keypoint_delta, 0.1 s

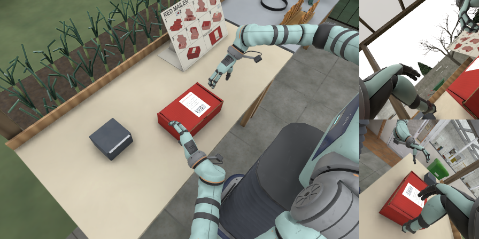R 184 669 617, -5 100 -4, -81 -6 -58, 69, tips 13 -2 105, 18 80 105, 3 80 105. L 8 679 378, -48 57 66, 34 82 -47, 70, tips 13 2 104, 18 -80 105, 4 -80 105. Base. Camera 829, 2 84 54, 100 -3 0

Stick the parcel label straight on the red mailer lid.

R526489529494500492496498506t500500500i500500500m500500500 L500500500498497502501504498t500500500i500500500m500500500 B500500500
